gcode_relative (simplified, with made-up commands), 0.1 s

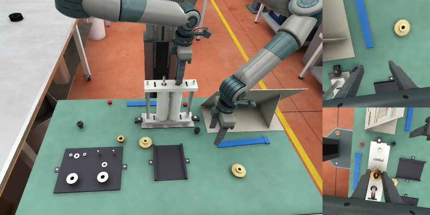R 445 28 1048, -1 0 -100, 100 0 -1, 32. L 625 178 887, 0 0 -100, 100 0 0, 72. Base. Camera 1111 -111 1602, -67 7 -74, 7 100 4

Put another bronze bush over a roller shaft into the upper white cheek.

T1 G91 G1 X-0.1 Y-0.1 Z-0.6 A0.0 B0.0 C0.0 S22.7
